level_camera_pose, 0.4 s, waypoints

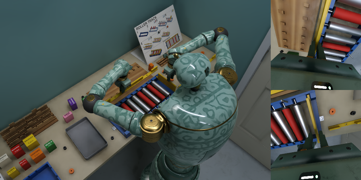R 243 1158 1007, 0 100 0, 73 0 68, 22. L -66 1158 906, -2 100 -1, 68 1 -73, 7. Base. Camera 2134, 1 79 62, 100 -1 0
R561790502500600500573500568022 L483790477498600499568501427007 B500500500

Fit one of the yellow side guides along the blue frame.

L486791473497600497568500427000
